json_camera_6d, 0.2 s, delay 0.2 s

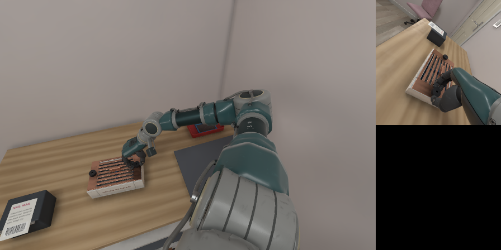R -211 159 716, 1 72 69, -99 12 -11, 19, tips 17 30 124, 24 64 125, 6 64 125, -10 41 58, -21 40 53. Base. Head -64 44. Camera 692, 0 -72 -69
{"arm": {"position": [-0.211, 0.159, 0.716], "rotation": [0.159, 0.684, -0.712, -0.987, 0.119, -0.107], "gripper": 0.019, "thumb": [0.017, 0.030, 0.124], "index": [0.024, 0.064, 0.125], "middle": [0.006, 0.064, 0.125], "ring": [-0.010, 0.041, 0.058], "little": [-0.021, 0.040, 0.053]}, "base": [0.000, 0.000, 0.000], "head": [-1.125, 0.764]}

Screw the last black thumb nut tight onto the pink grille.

{"arm": {"position": [-0.213, 0.159, 0.718], "rotation": [-0.409, 0.638, -0.652, -0.912, -0.278, 0.300], "gripper": 0.004, "thumb": [0.016, 0.042, 0.120], "index": [0.023, 0.059, 0.124], "middle": [0.006, 0.057, 0.122], "ring": [-0.010, 0.042, 0.056], "little": [-0.022, 0.041, 0.051]}, "base": [0.000, 0.000, 0.000], "head": [-1.124, 0.764]}
